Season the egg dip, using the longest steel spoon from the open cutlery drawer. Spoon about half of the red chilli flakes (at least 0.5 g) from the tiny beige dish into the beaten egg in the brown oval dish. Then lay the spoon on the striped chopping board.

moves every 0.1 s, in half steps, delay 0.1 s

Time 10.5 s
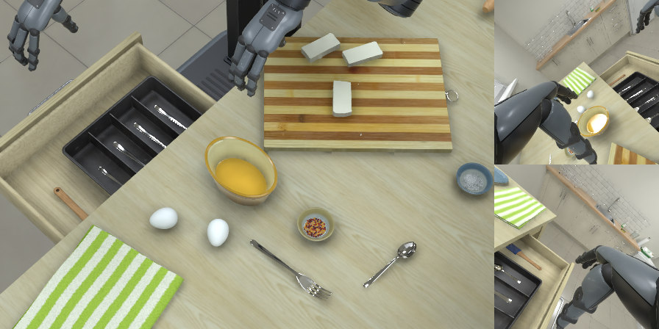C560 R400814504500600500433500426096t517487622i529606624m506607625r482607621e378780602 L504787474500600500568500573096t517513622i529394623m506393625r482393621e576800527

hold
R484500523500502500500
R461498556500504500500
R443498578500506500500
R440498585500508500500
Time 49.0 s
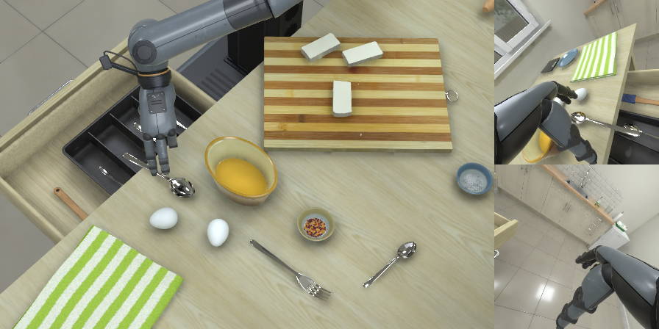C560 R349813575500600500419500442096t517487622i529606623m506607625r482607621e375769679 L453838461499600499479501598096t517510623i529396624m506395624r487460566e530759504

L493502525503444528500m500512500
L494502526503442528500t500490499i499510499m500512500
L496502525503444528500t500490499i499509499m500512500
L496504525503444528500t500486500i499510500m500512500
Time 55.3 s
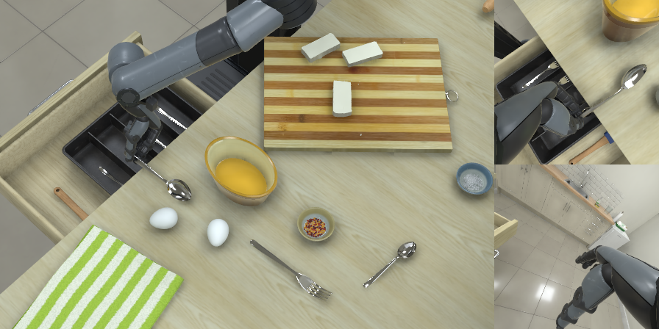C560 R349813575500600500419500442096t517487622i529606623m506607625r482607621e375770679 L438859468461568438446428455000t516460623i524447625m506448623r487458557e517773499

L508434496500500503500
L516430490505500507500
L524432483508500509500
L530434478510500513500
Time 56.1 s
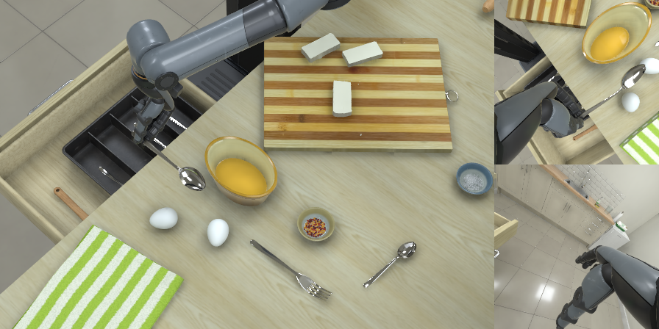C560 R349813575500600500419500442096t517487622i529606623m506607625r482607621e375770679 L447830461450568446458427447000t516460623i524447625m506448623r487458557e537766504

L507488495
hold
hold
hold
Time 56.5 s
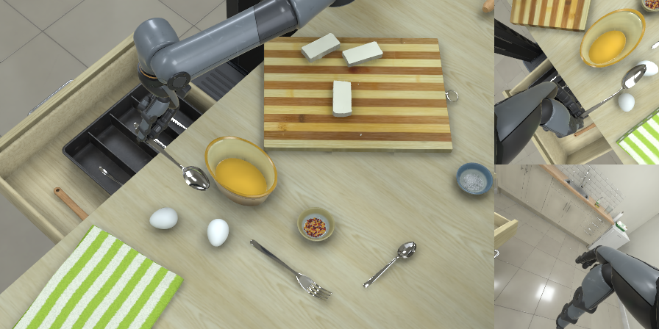C560 R349813575500600500419500442096t517487622i529606623m506607625r482607621e375770679 L448829460449568447458427447000t516460623i524447624m506448623r486457556e538766504

hold
L525484472503482510500
L549470442507464521500
L559464429508458525500
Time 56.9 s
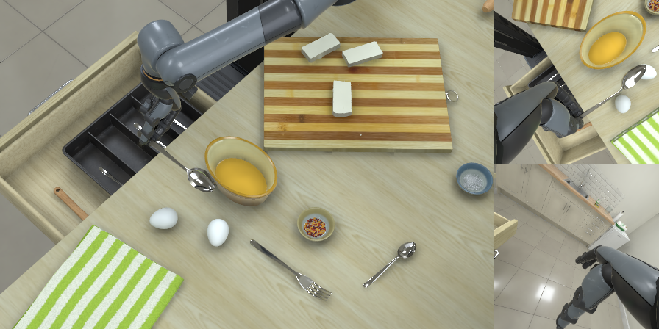C560 R349813576500600500419500442096t517487622i529606623m506607625r482607621e375770679 L453825454452565442471425440000t516460623i524447624m506448623r486457556e542766505

L560464431508458522500e532494515
L558462431508458522500
L555462431507458523500
L555464431507458523500
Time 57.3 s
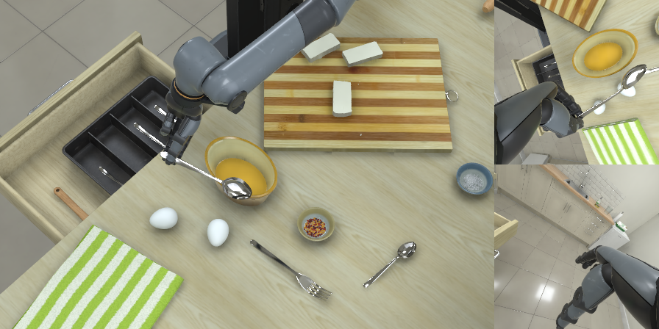C560 R349813575500600500419500442096t517487622i529606623m506607625r482607621e375769679 L466817438461562432505428431000t516460623i524447624m506448623r486457556e548765508

L558464431507458523500
L562470435507458523500
L566476440507458523500
L572492448507458523500
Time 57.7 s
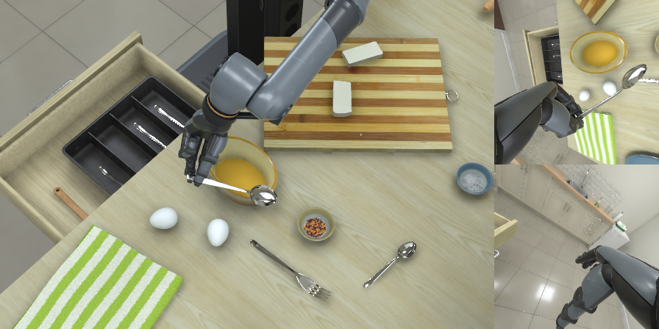C560 R349813575500600500419500442096t517487622i529606623m506607625r482607621e375769679 L479810423473561425539436434000t516460623i524447624m506448623r486457556e552766510

L578504457507458523500
L584512462507458523500
L584516465507458523500
L580524467508460522500
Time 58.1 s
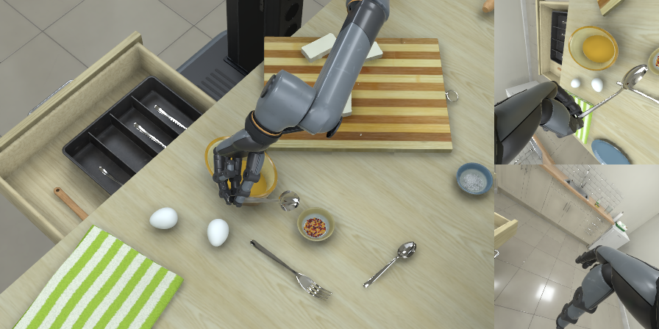C560 R349813575500600500419500442096t517487622i529606623m506607625r482607621e375769679 L497813414487562423569450448000t516460623i524447624m506448623r486457556e558768513

L569532471506466518500
L543540481503478512500
L519542492501490506500
L504528498
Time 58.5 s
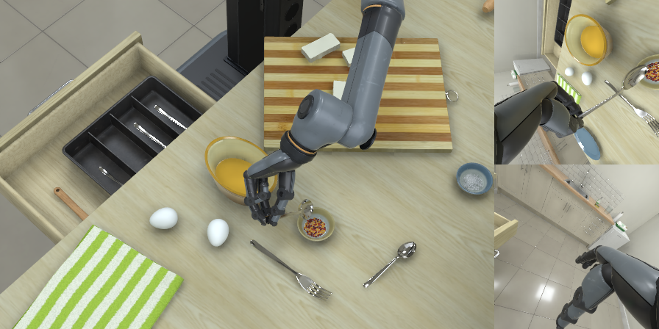C560 R349813575500600500419500442096t517487622i529606623m506607625r482607621e375769679 L508821409495564423582459460000t516460623i524447624m506448623r486457556e560769514

hold
hold
hold
L503512500499496502500
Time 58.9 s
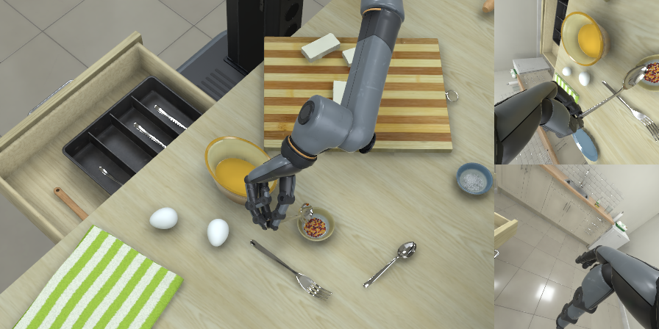C560 R349813575500600500419500442096t517487622i529606623m506607625r482607621e375769679 L508822409495564423582459460000t516460623i524447624m506448623r486457556e560770514

L502524497497494500500
L502528497497494500500
L501526496
L501524498499498502500
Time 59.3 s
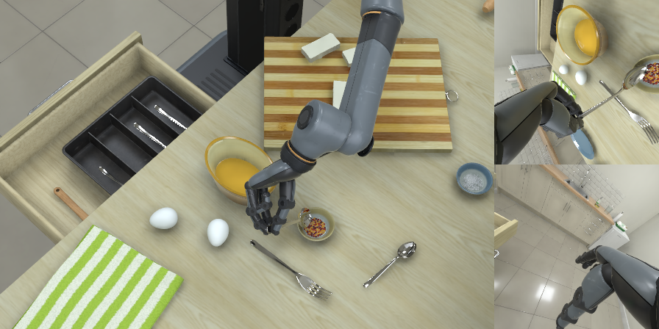C560 R349813575500600500419500442096t517487622i529606623m506607625r482607621e375769679 L509828408497563422584459464000t516460623i524447624m506448623r486457556e560771514

L500520500
L502514501t503478491i499516493m500508496
L499512502
hold
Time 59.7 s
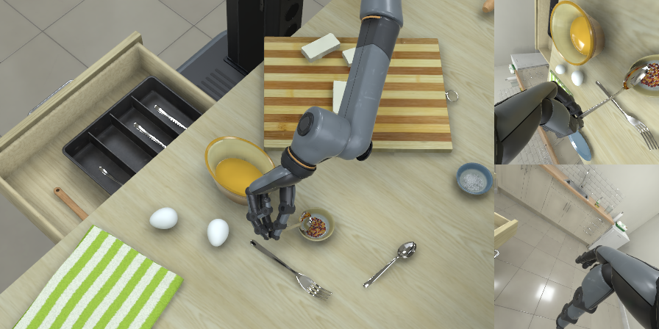C560 R349813575500600500419500442096t517487622i529606623m506607625r482607621e375769679 L509831408498562422584459465000t516461623i524448624m506448623r486457556e560772514

hold
hold
hold
hold
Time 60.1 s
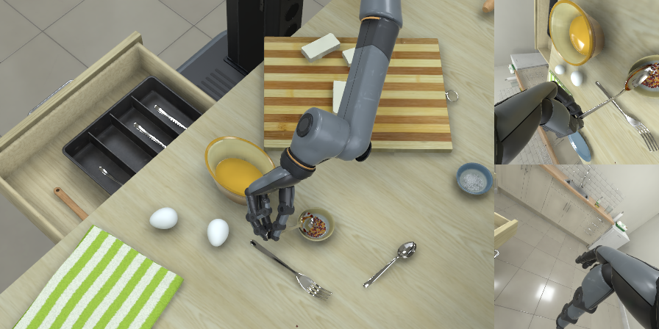C560 R349813575500600500419500442096t517487622i529606623m506607625r482607621e375769679 L508832409497562422584459465000t516461623i524448624m506448623r486457556e560772514

hold
hold
hold
hold
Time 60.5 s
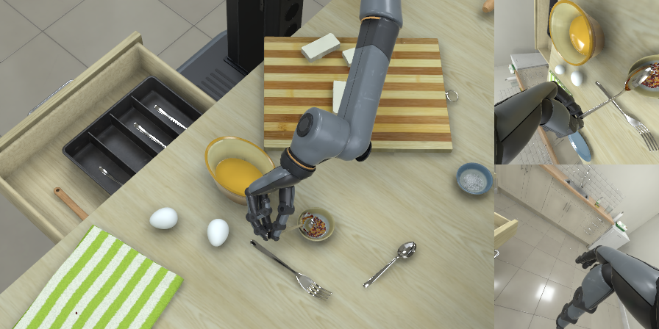C560 R349813575500600500419500442096t517487622i529606623m506607625r482607621e375769679 L509832408497562422584459465000t516461623i524448624m506448623r486457556e560772514

hold
hold
hold
hold
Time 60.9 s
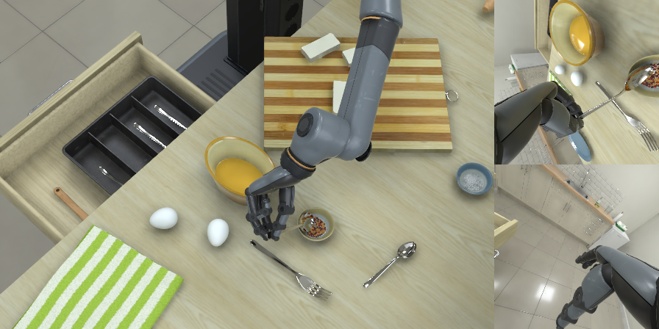C560 R349813575500600500419500442096t517487622i529606623m506607625r482607621e375769679 L509832408497562422584459465000t516461623i524448624m506448623r486457556e560772514

hold
hold
hold
hold
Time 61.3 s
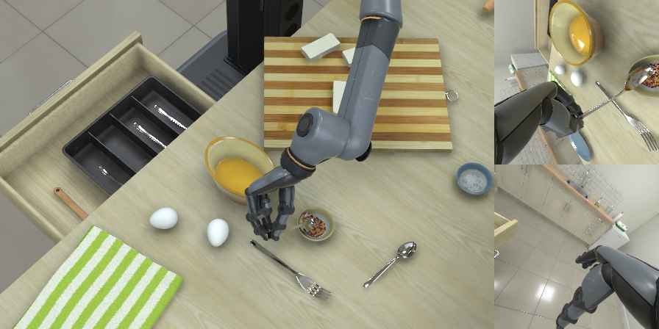C560 R349813575500600500419500442096t517487622i529606623m506607625r482607621e375769679 L509832408497562422584459465000t516461623i524448624m506448623r486457556e560772514

hold
hold
hold
hold
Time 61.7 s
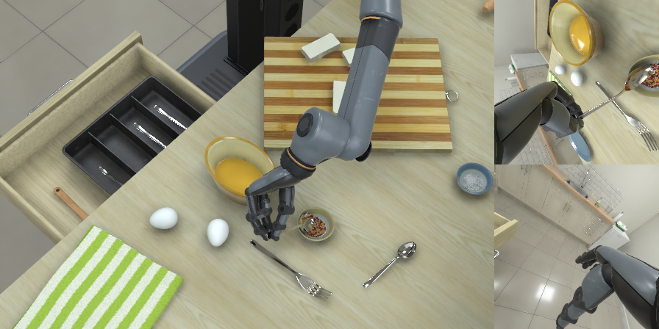C560 R349813575500600500419500442096t517487622i529606623m506607625r482607621e375769679 L509832408497562422584459465000t516461623i524448624m506448623r486457556e560772514

hold
hold
hold
hold
